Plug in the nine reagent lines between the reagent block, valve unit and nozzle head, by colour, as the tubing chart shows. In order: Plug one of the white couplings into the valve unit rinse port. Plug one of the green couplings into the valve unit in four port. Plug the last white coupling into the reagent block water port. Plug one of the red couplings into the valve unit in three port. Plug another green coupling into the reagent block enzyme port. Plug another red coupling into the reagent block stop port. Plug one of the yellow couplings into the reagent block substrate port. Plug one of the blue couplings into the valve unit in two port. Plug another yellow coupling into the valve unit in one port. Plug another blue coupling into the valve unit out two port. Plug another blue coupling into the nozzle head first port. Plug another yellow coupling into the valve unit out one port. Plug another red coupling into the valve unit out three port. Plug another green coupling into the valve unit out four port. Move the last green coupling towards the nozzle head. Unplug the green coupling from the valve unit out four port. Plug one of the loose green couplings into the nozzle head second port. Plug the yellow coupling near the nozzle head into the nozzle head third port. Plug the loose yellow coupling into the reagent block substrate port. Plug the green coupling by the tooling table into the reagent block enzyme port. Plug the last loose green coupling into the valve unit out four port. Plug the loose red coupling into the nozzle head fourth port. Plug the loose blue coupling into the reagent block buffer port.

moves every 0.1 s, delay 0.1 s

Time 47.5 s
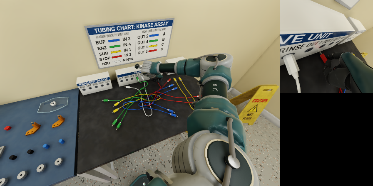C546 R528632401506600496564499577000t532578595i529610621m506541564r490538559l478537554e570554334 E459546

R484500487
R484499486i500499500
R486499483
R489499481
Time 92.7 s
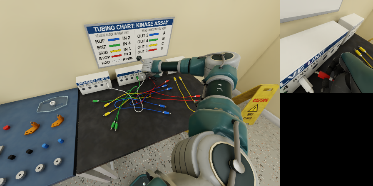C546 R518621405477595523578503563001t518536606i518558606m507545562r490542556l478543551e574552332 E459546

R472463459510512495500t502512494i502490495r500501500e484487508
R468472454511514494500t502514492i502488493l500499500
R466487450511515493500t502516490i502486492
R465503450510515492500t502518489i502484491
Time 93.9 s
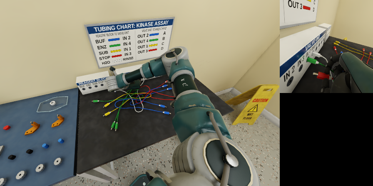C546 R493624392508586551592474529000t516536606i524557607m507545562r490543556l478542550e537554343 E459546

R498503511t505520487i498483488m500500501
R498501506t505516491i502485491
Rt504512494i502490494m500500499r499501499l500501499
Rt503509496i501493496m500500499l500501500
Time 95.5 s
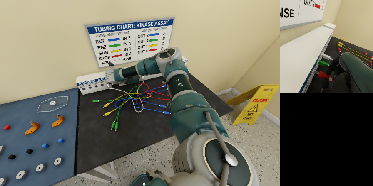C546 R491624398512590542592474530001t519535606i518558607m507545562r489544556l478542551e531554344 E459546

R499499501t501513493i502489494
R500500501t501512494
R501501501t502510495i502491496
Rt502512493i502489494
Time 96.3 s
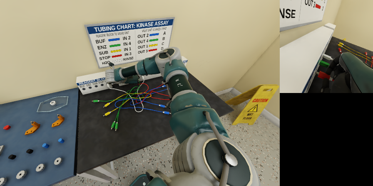C546 R491624399512590542592474530001t518536606i519558607m507545562r489544556l478542551e531554344 E459546

R499498500499502500500
R497498501498503499500
R496497503497504499500
R495497505497504500500
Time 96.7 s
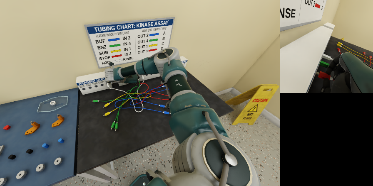C546 R491624400515591539593474527000t517537605i518558607m507545562r489544556l478542551e529554344 E459546

R494497507499504500500
R494499507500504500500
R493499508500503500500
R494499509500502500500t507518490
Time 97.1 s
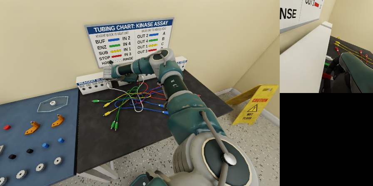C546 R489623402517591537594474522000t515537605i518558607m507545562r489544556l478542551e524556344 E459546

R495499506500502500500t505518488
R495498505
R494498505
hold
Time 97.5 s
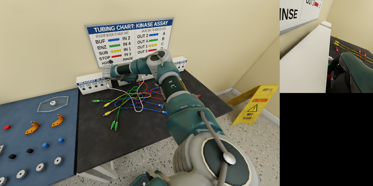C546 R489624403518591536594474519000t514538605i518559607m507545562r489544556l478542551e522556344 E459546

hold
R495498501t505513492i503485492
R496498498t502505498i501494498
R497498498t500499500i500499500
Rt500498500i500500499
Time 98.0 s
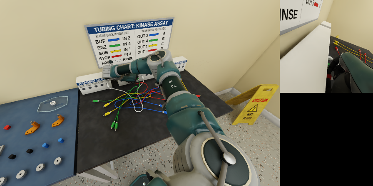C546 R489624402518591537595474520000t514538605i518560608m507545562r489544556l478542551e523556344 E459546

Rt500497500i500500499
Rt500497500i500500499
Rt500496500i500501499
R498498497
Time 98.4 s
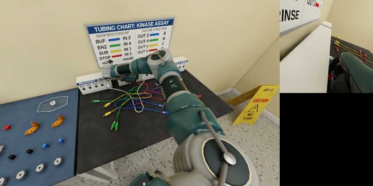C546 R489623401518591536594474520005t514535605i518564608m507545562r489544556l478542551e523556343 E459546

R498492494
R498485489
R497478482500498501500i501498498e509484500
R494473477500494501500t501499500i500499499m500499503r500499502l500499501
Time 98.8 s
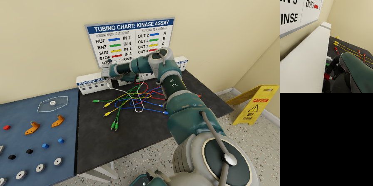C546 R488620398517592536594474521007t514532605i518564607m507545562r489544556l478542551e526552343 E459546

R483468474499484503500t502498501i500500501m500499506r500498506l500500503
R472466472497473505500t503498501r500499504l500499503
R464470469496465507500t502498501i500501501m500500506r501497504l501498506
R460479467495461507500m500500506r500499504
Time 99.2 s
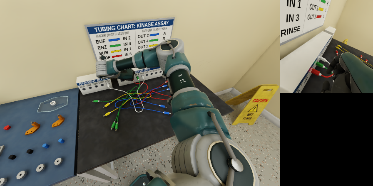C546 R479607388501593537586480548008t516531606i518564608m507544568r490542561l478541554e535543343 E459546

R458492466494460506500r500499504l500500503
R457504467492460506500r500500502l501500502
R458517468491461505500r500500502
R459527468492462503500t501500500m500500501
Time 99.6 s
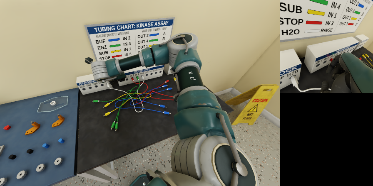C546 R460605374475595520546494589010t517530606i518565608m507544573r490540565l479539559e540542342 E459546

R464534472493466502500
R470536476493472502500
R478531483495479501500e495512502
R486522489497486501500e494507501
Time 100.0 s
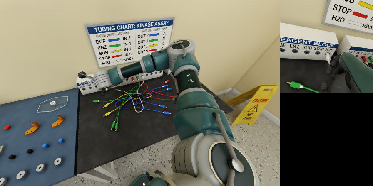C546 R445619362469595496501504600010t518530606i518565608m507544574r490540566l479539559e539548343 E459546

R493512494498493500500
hold
R500500499
hold
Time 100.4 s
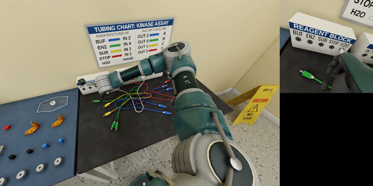C546 R442623360470595491492506599010t518530606i518565608m507544574r490540566l479539559e537548343 E459546

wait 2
R490503498
R480508496500501500500
R474513495
R475516496
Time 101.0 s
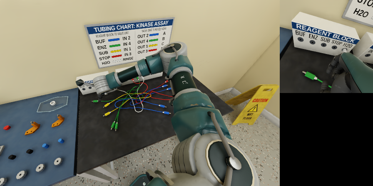C546 R437626359470595491493507600010t518530606i518565608m507544574r490540566l479539559e530550344 E459546

R484517497
R495516498
R500513499
R501510498
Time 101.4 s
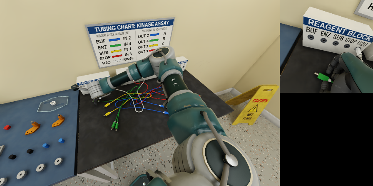C546 R432633359470595492493507600010t518530606i518565608m507544574r490540566l479539559e525554343 E459546

hold
R500501498
R500501498500501500500
hold
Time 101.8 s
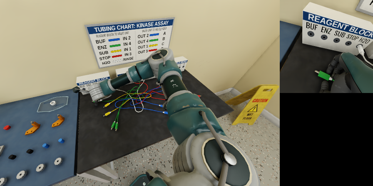C546 R432634359469595492493506600010t518530606i518565607m507544574r490540566l479539559e524555344 E459546

hold
R500502499t500502501i500498501
Rt500505501i500496501
R500502498t500504500i500496501
Rt500503500i500496501
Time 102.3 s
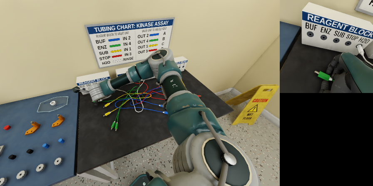C546 R431635359469595492494506600005t518533607i518562607m507544574r490540566l479539559e524555344 E459546

Rt500501500i500500501
Rt500505497i501494497m500500499r500500499l500500499
Rt502512492i503487492m500500497r500500497l500500497
Rt502518488i504482488
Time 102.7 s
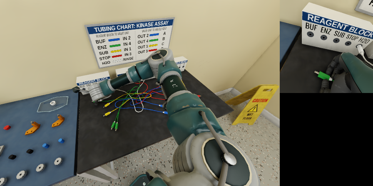C546 R431635359469595492494506600002t518535606i518560607m507544574r490540565l479539559e524555344 E459546

Ri502484491m500500497r500500497l501500497
Rt501514492i501486494m500500497r500500497l501501498
Rt502514493m500500497l501501498
R500501499t502516491i501484492m500500497r500500497l500500498
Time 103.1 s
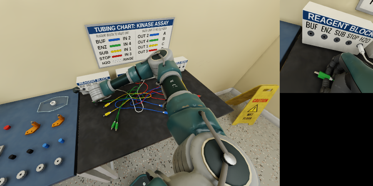C546 R432635359469595492494506600001t518536605i520558606m507544569r490540561l479540555e524555344 E459546

R500500499t503518489i502483490m500500497l500500498
R500494499m500500497r500501497l500500498
R500486499500501500500m500500497l500501498
R499478498499507501500t502515491i502487492m500500497r500501498l500501498
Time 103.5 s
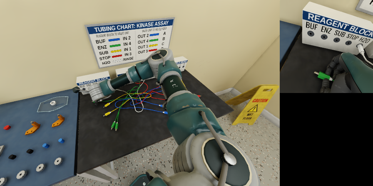C546 R432634359470595492494506600000t518535606i519558606m507544566r490541558l479540553e525554343 E459546

R498474497498515502500t502510494i502491495m500500497r500501498l500501498
R494479497497526503500t501507496i500493497m500501498e482494498
R492487497496536505500t501509495i499492496r499501499l500501499e471497496
R491491496496541506500t502512494i501491496r499502499l500501500
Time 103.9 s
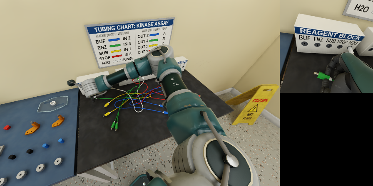C546 R430625359464593498522510597002t518534606i519558606m507545562r490542556l478541551e518552343 E459546

R491491496497543507500t502514492i502489494
R491492496498544507500t503516491i503487493r500501500
R490494497498543507500t503517489i503485491
R490496499500540507500t504519488i504483490
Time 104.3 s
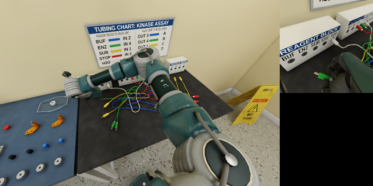C546 R427621358460590518573519566001t517535606i518558607m507545562r490543556l478542551e504554339 E459546

R490499503501536506500
R490505512501523504500t503519489
R491510520500510502500t502517491i503485492
R494511520t502512494i502489495m500500499r500501499l500500499
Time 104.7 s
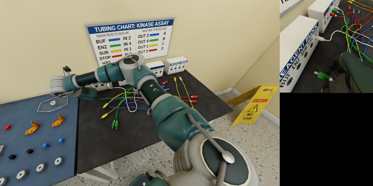C546 R423622363465587535592525530001t518535606i518558607m507545562r490543556l478542551e495558335 E459546

R495507515t502511494
R496503509t503514493i503488494m499500500
R497501506501500500500t503510495i502491496
Rm500500501r500499500l501500501
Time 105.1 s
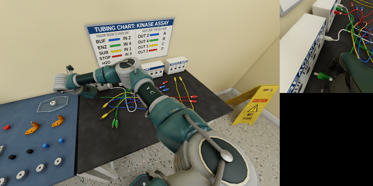C546 R421625369465587535592526529001t517535606i524557607m506545562r490544555l478542550e492560334 E459546

Ri496491495
hold
Ri500491496
hold
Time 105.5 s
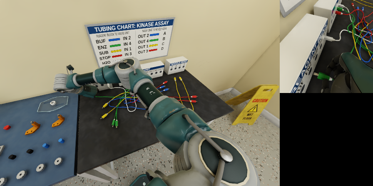C546 R421625370465586536592526529001t518535606i519558607m506545562r490543555l478542550e492560334 E459546

R500499499
R499498501496502499500
R498497503491505498500
R498497504490506497500
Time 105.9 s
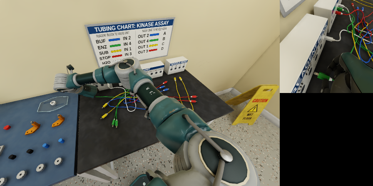C546 R420625370466588533593526526002t518535606i518558608m506545562r490543555l478542550e490560333 E459546

R498497503492504498500
R499498501496502499500
R499498501
R499497500
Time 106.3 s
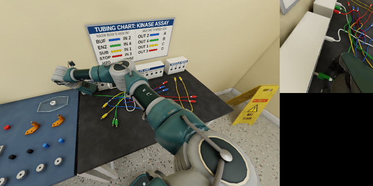C546 R420624372470592526595526519002t518535606i518558608m506545562r490543555l478542550e487560331 E459546

R498495500
Rt503512493i502490494
R499498500t503514492i503488493
R500500501
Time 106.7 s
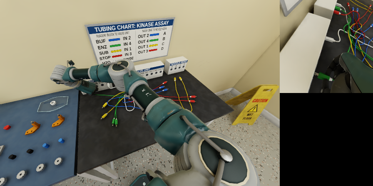C546 R419623372470592526595526519002t518535606i519558607m506545562r490543555l478542550e487560331 E459546

R500501502i500487493
Rt502516491i495484489
Rt505517490i496483488
Rt506519489i500481487
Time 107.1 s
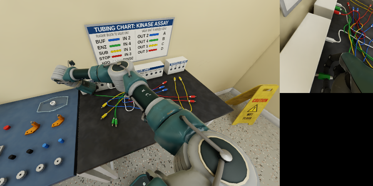C546 R419624373470592526595526519000t516536606i521558608m506545562r490543555l478542550e486560330 E459546

Rt506518489i502482488
Rt506515492i503486492
R501500499t506517490i503484490
Rt506519489i504483489
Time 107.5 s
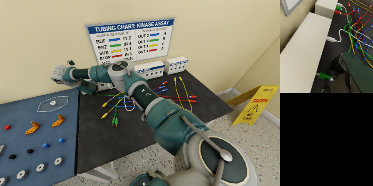C546 R419624373470592526595526519000t516536606i518558607m506545562r490543555l478542550e486560331 E459546

Rt506520488i504482488
hold
hold
hold
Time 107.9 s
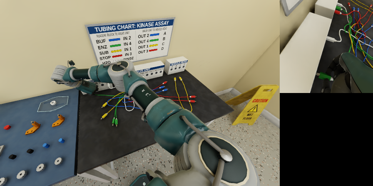C546 R419624373470592526595526519000t516536606i519557607m506545562r490543555l478542550e487560331 E459546

R500499500499501500500
R500499501
R499500503499502500500
R498500506499503500500
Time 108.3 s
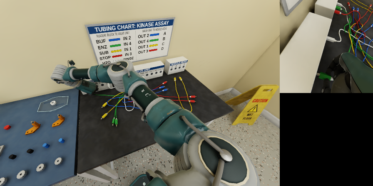C546 R419624373470592525595526518000t516536606i519557607m506545562r490543555l478542550e486560330 E459546

R497500508499504499500
R497500509500504500500
R498500510500504500500
R498500510500503500500t505518489i504481488
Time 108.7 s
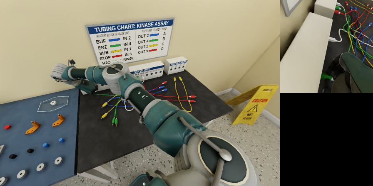C546 R418624376472592525596526513000t514537605i518558607m506545562r490543555l478542550e481561328 E459546

R498500508500502500500
R498499506
hold
hold
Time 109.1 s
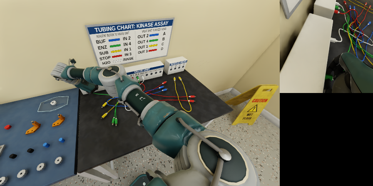C546 R418624377472592526596526511000t512538604i519558607m506545562r490543555l478542550e478562326 E459546

R498500505
hold
hold
hold
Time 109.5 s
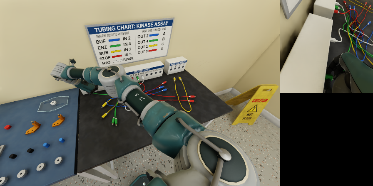C546 R418624377472592526596526510000t512538604i519558607m506545562r490543555l478542550e478562326 E459546

hold
hold
R499500502t505511495i502488494
R500500499t501502499i501497499
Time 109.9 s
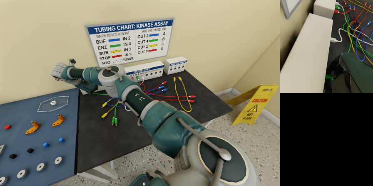C546 R418624377472592526596526510000t512538604i519558607m506545562r490543555l478542550e479562327 E459546

R500500499t500499500i501500500
Rt500499500i500501500
Rt501498501i500501500
R500499498t500497500i499501499
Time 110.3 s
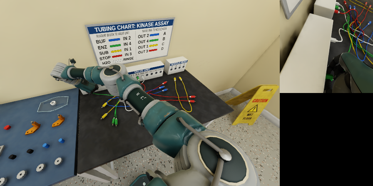C546 R418624376472592526596526511001t511536604i519560607m506545562r490543555l478542550e480561326 E459546

Rt500495500i499503499
R501498497t500496500
R503492494t501498500i500503500m500500501r500500501
R506486491t503499501i500501501m500499505r500499502l500499501
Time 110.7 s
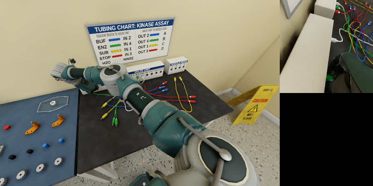C546 R418624376472592526596526511008t511531604i518563607m506545562r490543555l478542550e482560327 E459546

R512481488500501500500t504499501i500501501m500499506r500498506l500499504
R520478487500503499500t504499502m500500506r500497505l501498507
R536480495500508498500t503499501m500500506r500499506
R549483504500512498500m500499505r500500504l500500502
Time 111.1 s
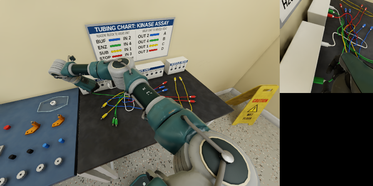C546 R425615372474592527596525508009t516530606i518564607m506544569r490540561l479540556e492555334 E459546

R557487510500515497500m500499504r500501503l500500502e541486517
R559490512500516497500r500500502e538476513
R560493512500516497500e538479511
R560494513499516497500r500499501l500499501e538483508
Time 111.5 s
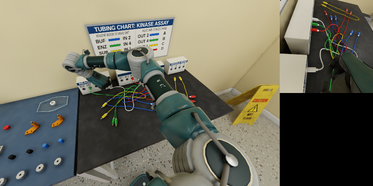C546 R449611377483593533597522487009t517530606i518564608m506543574r490541565l479540559e510547340 E459546

R561497513499517496500e537490506
R560499513499517496500
R560501513499516497500
R560503513499516497500
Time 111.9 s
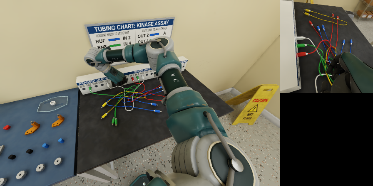C546 R475610383495594534592517464009t517530606i518564608m506543574r490540566l478539559e527545343 E459546

R559505512499516497500
R558507512499516497500
R559509513498516497500
R559511513498515497500
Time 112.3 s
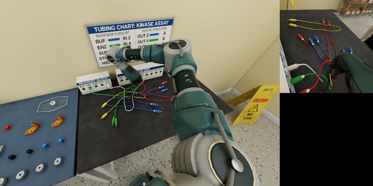C546 R501612389507594532581513443009t517530606i518564608m506543574r490540566l478539559e542547343 E459546

R557513512499515497500
R555514511499515497500
R550514511499513498500
R544514510499512498500
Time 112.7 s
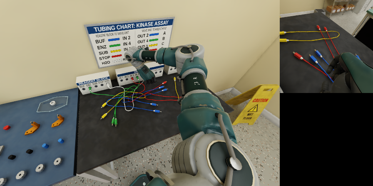C546 R525619394517595527567509427009t517530606i518564608m506543574r490540566l478539559e551551341 E459546

R535512507499509498500e504504498
R524508504499506499500e501502499
R512503501500503500500e500502500
Re499504501
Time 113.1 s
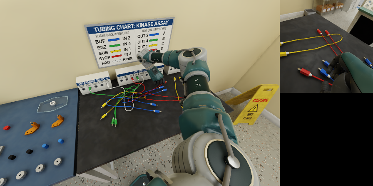C546 R538623397521595523558506419009t517530606i518564608m506543574r490540566l478539559e553553341 E459546

hold
R500499498
R502500499
R508503504
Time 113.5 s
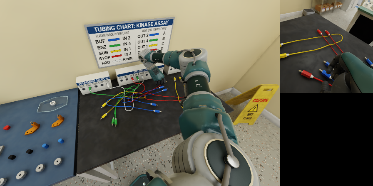C546 R539624397521595523558507419009t517530606i518564608m506543574r490540566l478539559e553553341 E459546

R514507510
R519512514500501500500
R520515514
R513517509
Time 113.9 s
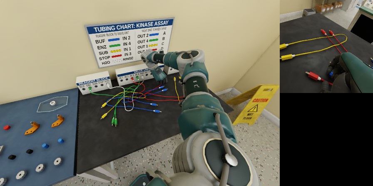C546 R545628402521595523557507418009t517530606i518564608m506543574r490540566l478539559e550557341 E459546

R505516502
R500513498
R499509498
hold
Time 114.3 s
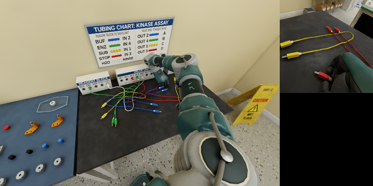C546 R548633404521595523557506418009t517530606i518564608m506543574r490540565l478539559e548560342 E459546

Rr500501501
hold
R500506499
R500506499502500499500
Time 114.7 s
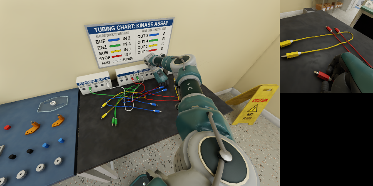C546 R548634405521595521557506418009t517530606i518564608m506543574r490539566l478539559e547560343 E459546

R500504499r500502501
hold
R500503499
Rr500501501
